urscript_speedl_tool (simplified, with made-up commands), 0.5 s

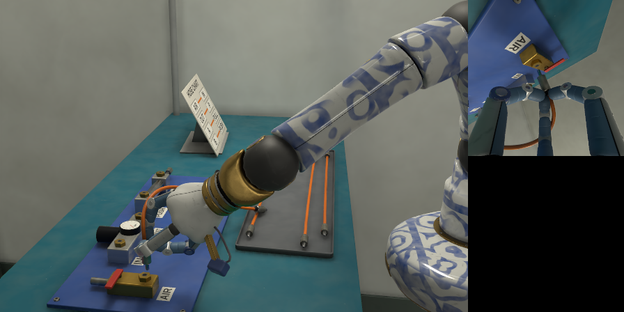R -137 403 729, -74 62 26, -67 -68 -30, 4, tips 0 -11 131, 12 6 133, -6 1 134. Base. Camera 497, 0 34 94, 100 0 0

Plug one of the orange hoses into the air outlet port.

speedl(in_tool([0.007, -0.007, 0.009, -0.01, -0.01, -0.01]), a=5)
rq_move(255)
set_thumb([0.000, 0.000, 0.000])
set_index([0.000, 0.000, 0.000])
set_middle([0.000, 0.000, 0.000])
set_base([0.000, 0.000, 0.000])
